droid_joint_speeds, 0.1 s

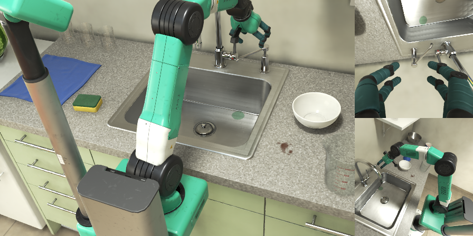R joints 8 23 88 0 39 -90, 662 -80 1122, 50 -7 -86, 13 99 0, 59, tips 18 -38 147, 18 38 146, -18 37 147, -18 -38 147. Torso joints 779. Camera -567 -456 1917, 65 38 -66, 41 -90 -11

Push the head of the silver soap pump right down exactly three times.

[0.00, 0.00, 0.00, 0.00, 0.00, 0.00, 0.53, 0.000, 0.000, 0.000, 0.000, 0.000, 0.000, 0.000, 0.000, 0.000, 0.000, 0.000, 0.000, 0.000]
